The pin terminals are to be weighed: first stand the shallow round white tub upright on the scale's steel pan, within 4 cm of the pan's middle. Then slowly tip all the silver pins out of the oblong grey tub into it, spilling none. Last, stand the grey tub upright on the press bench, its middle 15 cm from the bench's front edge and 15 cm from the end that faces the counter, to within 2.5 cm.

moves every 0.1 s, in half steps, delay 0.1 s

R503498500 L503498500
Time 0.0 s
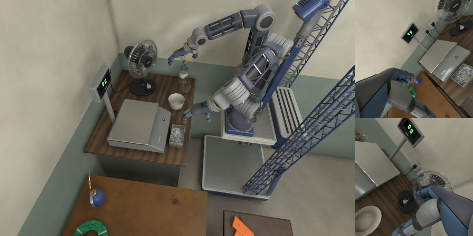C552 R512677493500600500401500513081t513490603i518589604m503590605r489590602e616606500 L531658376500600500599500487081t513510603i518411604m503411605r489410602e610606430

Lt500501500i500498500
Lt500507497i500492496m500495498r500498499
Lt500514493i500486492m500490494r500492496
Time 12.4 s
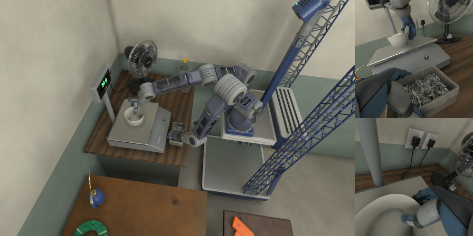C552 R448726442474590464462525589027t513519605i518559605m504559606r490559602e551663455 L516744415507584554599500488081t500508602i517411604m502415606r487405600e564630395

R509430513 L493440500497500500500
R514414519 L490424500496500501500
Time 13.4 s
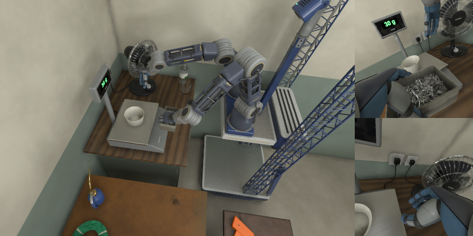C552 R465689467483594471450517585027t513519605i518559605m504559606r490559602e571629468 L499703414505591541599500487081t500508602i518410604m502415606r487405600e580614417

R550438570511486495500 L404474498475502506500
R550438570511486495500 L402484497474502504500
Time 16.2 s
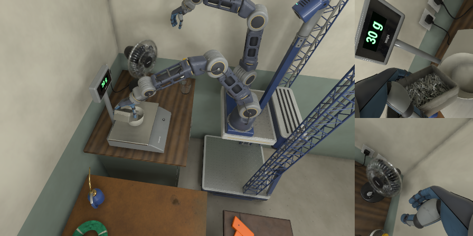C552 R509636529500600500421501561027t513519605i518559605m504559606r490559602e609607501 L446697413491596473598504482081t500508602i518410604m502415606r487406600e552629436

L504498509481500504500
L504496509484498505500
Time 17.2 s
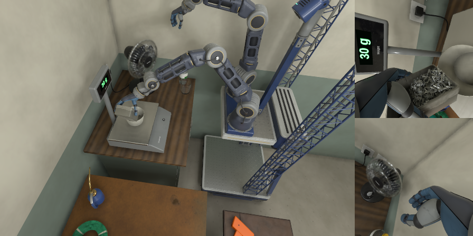C552 R509636529500600500421501561027t513519605i518559605m504559606r490559602e609607501 L447698416486584448598505481081t500508602i518410604m502415606r487406600e553631453

L504498509487500502500
L505498506487500502500
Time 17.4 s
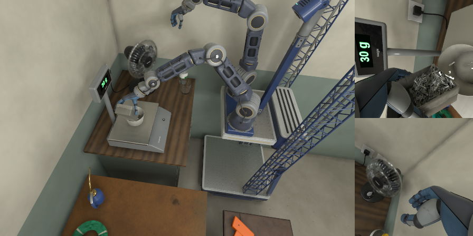C552 R509636529500600500421501561027t513519605i518559605m504559606r490559602e609607501 L447698417485582444598505481081t500508602i518410604m502415606r487406600e553632457

L505498506490500503500
L504498509488500504500
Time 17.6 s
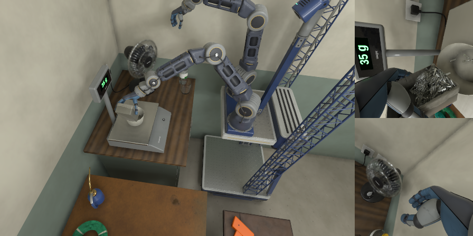C552 R509636529500600500421501561027t513519605i518559605m504559606r490559602e609607501 L447698418484580441598505481081t500508602i518410604m502415606r487406600e553632459

L504500509487500502500
L504500509487500502500
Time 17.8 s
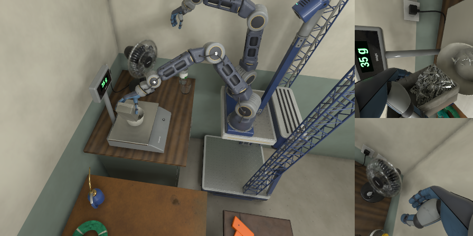C552 R509636529500600500421501561027t513519605i518559605m504559606r490559602e609607501 L448698419483576437598505480081t500508602i518410603m502415606r487406600e554635464

L503500508488500504500
L503498508488500504500
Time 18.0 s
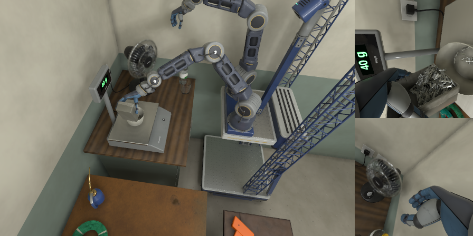C552 R509636529500600500421501561027t513519605i518559605m504559606r490559602e609607501 L448698419483573434598505480081t500508602i518410604m502415606r487406600e554636466

L506500508487500502500
L506500508487500502500
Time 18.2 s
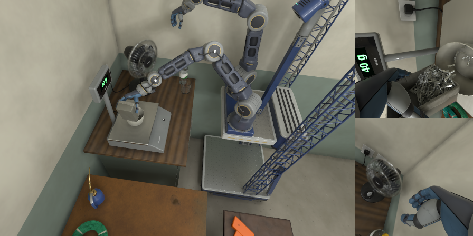C552 R509636529500600500421501561027t513519605i518559605m504559606r490559602e609607501 L448698420482570431598506480081t500508602i518410603m502415606r487406600e554637470

L504502509487500502500
L503500508488500504500
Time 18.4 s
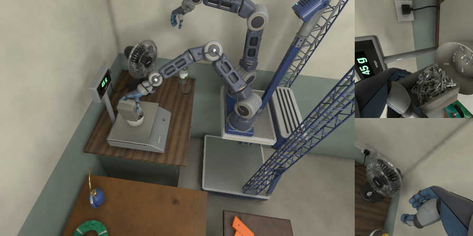C552 R509636529500600500421501561027t513519605i518559605m504559606r490559602e609607501 L448699421481565427598505480081t500508602i518410603m502415606r487406600e554641476

L503500508488500504500
L506500508487500502500
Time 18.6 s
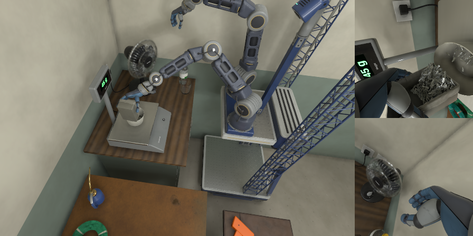C552 R509636529500600500421501561027t513519605i518559605m504559606r490559602e609607501 L448699422480562424598506479081t500508602i518410603m502415606r487406600e554644480

L504502509487500502500
L504500509488500504500
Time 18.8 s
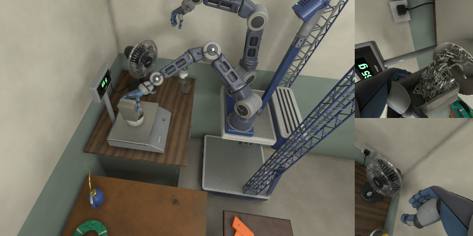C552 R509636529500600500421501561027t513519605i518559605m504559606r490559602e609607501 L448699423480558421598505479081t500508602i518410603m502415606r487406600e555647483

L503498508488500504500
L503498508487500502500
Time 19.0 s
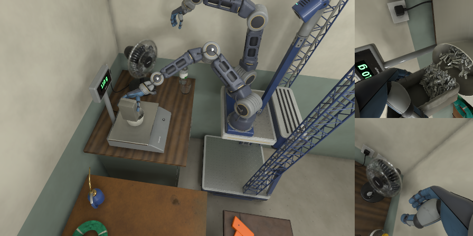C552 R509636529500600500421501561027t513519605i518559605m504559606r490559602e609607501 L449699424479554418598506479081t500508602i518410603m503415606r487406600e555650487

L506498508487500502500
L506498508488498504500
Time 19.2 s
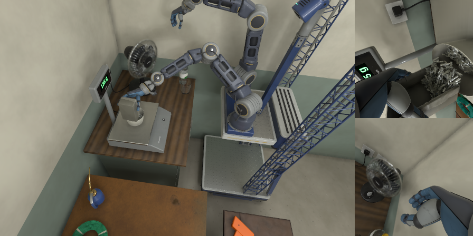C552 R509636529500600500421501561027t513519605i518559605m504559606r490559602e609607501 L449699425479549416597505478081t500508602i518410603m503415606r487406600e555654490

L503498508488498504500
L503498508487500502500
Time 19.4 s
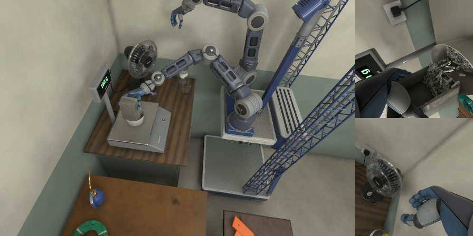C552 R509636529500600500421501561027t513519605i518559605m504559606r490559602e609607501 L449699425479546414598506479081t500508602i518410603m502415606r487406600e556656492

L506498508487500502500
L506498508487500502500
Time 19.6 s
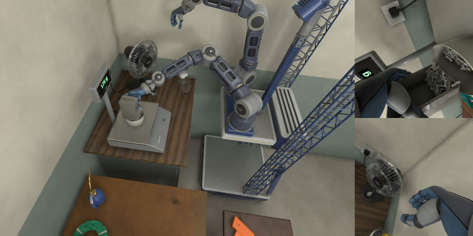C552 R509636529500600500421501561027t513519605i518559605m504559606r490559602e609607501 L449699426478542412597505478081t500508602i518410603m503415606r487406600e556660495

L503500508488500504500
L503500508488500504500
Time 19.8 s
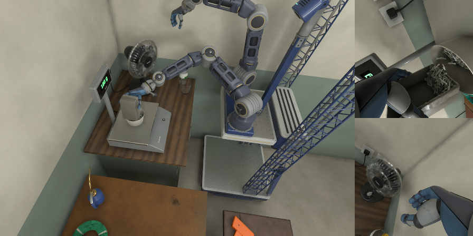C552 R509636530500600500421501561027t513519605i518559605m504559606r490559602e609607501 L449699427478537410597505478081t500508602i518410603m503415606r487406600e556664497

L503500508487500502500
L504498509487500502500
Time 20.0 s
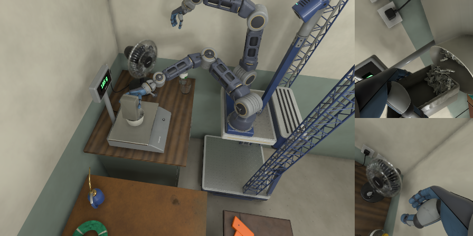C552 R509636530500600500421501561027t513519605i518559605m504559606r490559602e609607501 L449699428477532408597505478081t500508602i518410603m503415606r487406600e557670501

L505498506488500504500
L505500506488500504500
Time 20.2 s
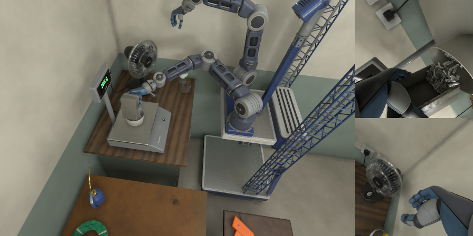C552 R509636530500600500421501561027t513519605i518559605m504559606r490559602e609607501 L450699429477528407597505478081t500508602i518410603m503415606r487406600e557672502

L503502508487500502500
L503502508487500502500
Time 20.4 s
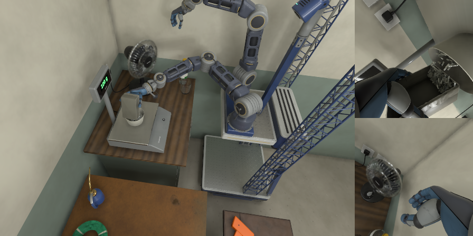C552 R509636530500600500421501561027t513519605i518559605m504559606r490559602e609607501 L450699430477522405597505477081t500508602i518410603m502415606r487406600e558679504

L505500506487500502500
L505500506488500504500
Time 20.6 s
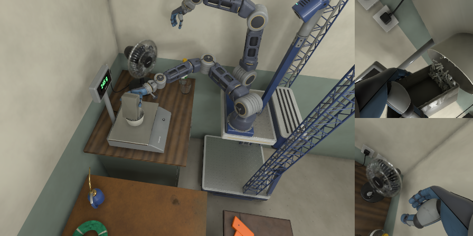C552 R509636530500600500421501561027t513519605i518559605m504559606r490559602e609607501 L450699430476518404597505477081t500508602i518410603m502415606r487406600e558684506

L505502506488500504500
L505502506487500502500
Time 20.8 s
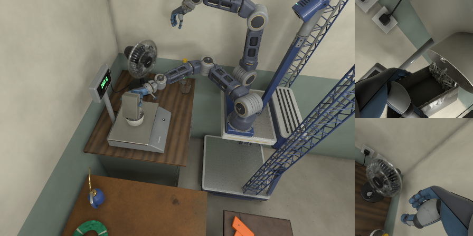C552 R509636530500600500421501561027t513519605i518559605m504559606r490559602e609607501 L450700431476513404597505477081t500508602i518410603m502415606r487406600e559688507

L505502506487500502500
L505500506488500504500
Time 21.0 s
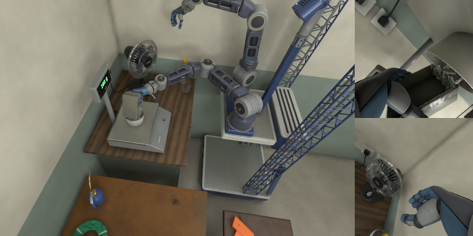C552 R509636530500600500421501561027t513519605i518559605m504559606r490559602e609607501 L450700432476508403597505476081t500508602i518410603m502415606r487406600e560693508

L505502506488500504500
L505502506487500502500
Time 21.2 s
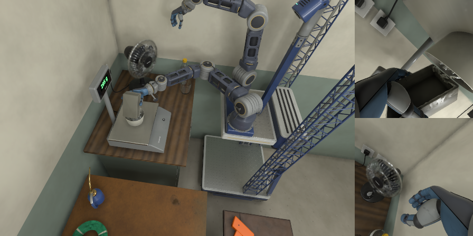C552 R509636530500600500421501561027t513519605i518559605m504559606r490559602e609607501 L451700433476503403597505476081t500508602i518410603m502415606r487406600e560698508

L502504506487500502500
L502502506488500504500
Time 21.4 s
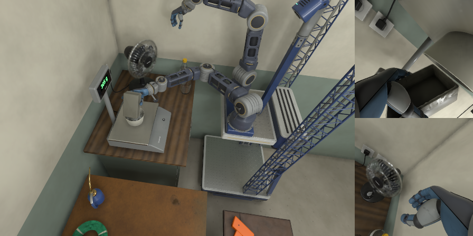C552 R509636530500600500421501561027t513519605i518559605m504559606r490559602e609607501 L451700434476499403597505476081t500508602i518410603m502415606r487406600e560700508

L504502505490500503500
L504500505491500501500
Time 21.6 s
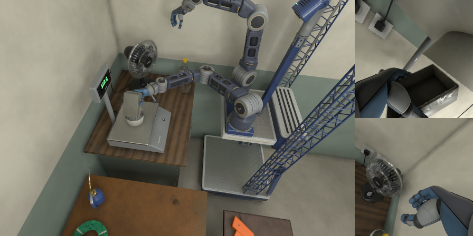C552 R509636530500600500421501561027t513519605i518559605m504559606r490559602e609607501 L451701434476494403597505476081t500508602i518410603m502415606r487406600e561707508

L502500503
L503500500498500501500
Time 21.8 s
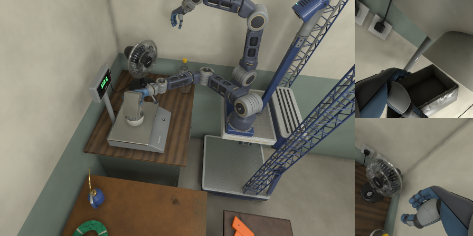C552 R509636530500600500421501561027t513519605i518559605m504559606r490559602e609607501 L451701435476492403597504476081t500508602i518410603m502415606r487406600e561709508

hold
hold
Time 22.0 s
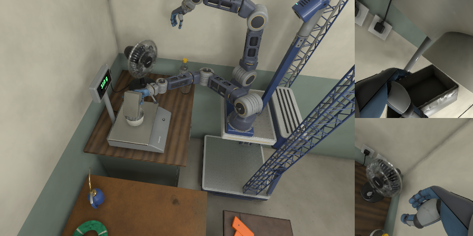C552 R509636530500600500421501561027t513519605i518559605m504559606r490559602e609607501 L451701435476491403597505476081t500508602i518410603m502415606r487406600e561710508

L505492494509500499500
L508488487518500497500
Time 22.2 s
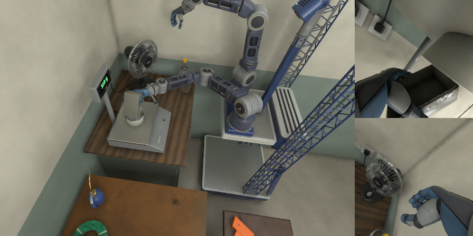C552 R509636530500600500421501561027t513519605i518559605m504559606r490559602e609607501 L451701435476492403597504476081t500508602i518410603m502415606r487406600e561710508

L512484479525500494500
L514480472533500494500
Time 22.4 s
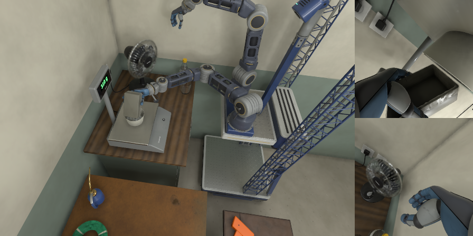C552 R509636530500600500421501561027t513519605i518559605m504559606r490559602e609607501 L452700432476503403597505476081t500508602i518410603m502415606r487406600e561697509

L518478470535498494500
L518480467537498493500
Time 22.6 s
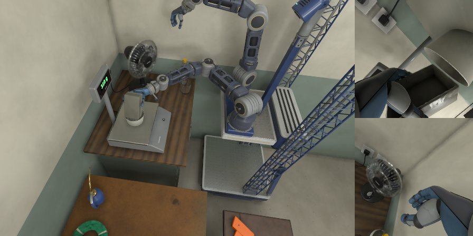C552 R509636530500600500421501561027t513519605i518559605m504559606r490559602e609607501 L454698429477517404597506477081t500508602i518410603m502415606r487406600e561683507

L522484462537498493500
L527490456536496496500
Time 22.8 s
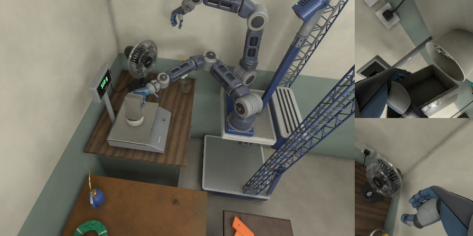C552 R509636530500600500421501561027t513519605i518559605m504559606r490559602e609607501 L456697425478531407598506479081t500508602i518410603m502415606r487406600e561668503

L535502445537490500500
L539512435535486504500
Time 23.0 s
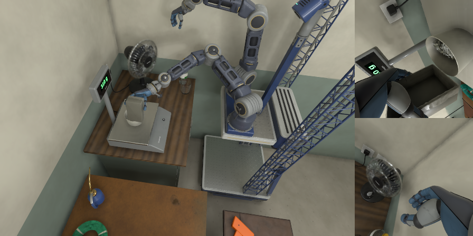C552 R509636530500600500421501561027t513519605i518559605m504559606r490559602e609607501 L458697422480540411598508482081t500508602i518410603m502415606r487406600e561662500

L543522427532482507500
L547526422530478508500
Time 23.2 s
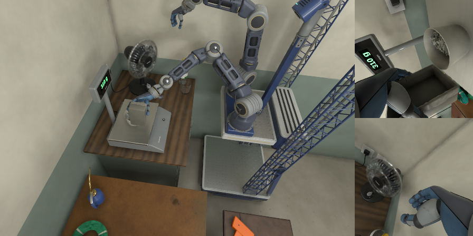C552 R509636529500600500421501561027t513519605i518559605m504559606r490559602e609607501 L464700412486553417599513491081t500508602i518410603m502415606r487406600e560651492

L547528422531478509500
L550528422531478509500
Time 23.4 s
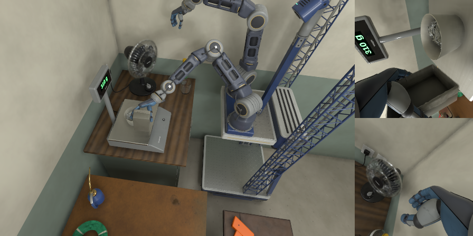C552 R509636529500600500421501561027t513519605i518559605m504559606r490559602e609607501 L469704404490563423599517501081t500508602i518410603m502415606r487406600e558646486

L550528422529478509500
L549528420529478509500
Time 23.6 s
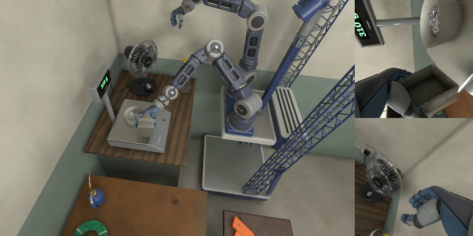C552 R509636529500600500421501561027t513519605i518559605m504559606r490559602e609607501 L475708395494571429597519511081t500508602i518410603m502415606r487406600e556641479

L549528420531478509500
L549528420531480509500
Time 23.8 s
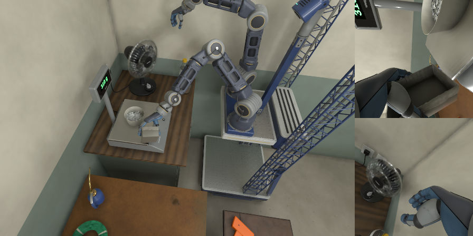C552 R509636529500600500421501561027t513519605i518559605m504559606r490559602e609607501 L480711387497578438595521522081t500508602i518410603m502415606r487406600e555636469

L550530422530480508500
L550530422530478508500
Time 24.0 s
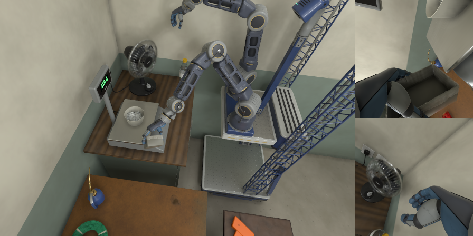C552 R509636529500600500421501561027t513519605i518559605m504559606r490559602e609607501 L485715379499585447593520532081t500508602i518410603m502415606r487406600e555631457

L549528420530478508500
L550528419530478508500
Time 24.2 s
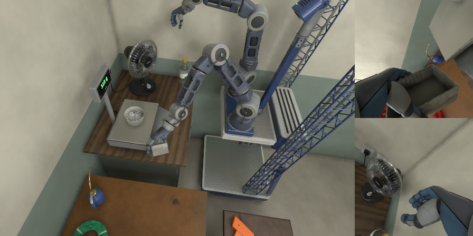C552 R509636529500600500421501561027t513519605i518559605m504559606r490559602e609607501 L490719370501590457589519542081t500508602i518410603m502415606r487406600e555627445

L550530419530478508500
L551534421530478511500
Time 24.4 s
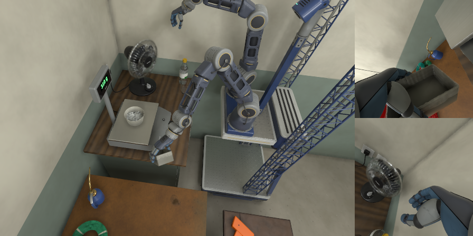C552 R509636529500600500421501561027t513519605i518559605m504559606r490559602e609607501 L495722362501595468585516551081t500508602i518410603m502415606r487406600e557625432

L550538422530480511500
L548540423530480511500
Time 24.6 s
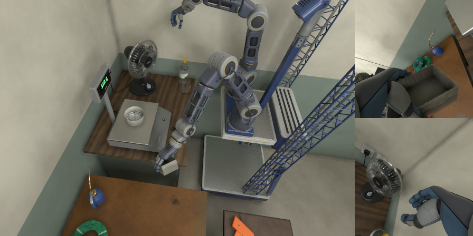C552 R509636529500600500421501561027t513519605i518559605m504559606r490559602e609607501 L501727354500598479580513559081t500508602i518410603m502415606r487406600e560624418

L546546427528480512500
L546554430527482513500
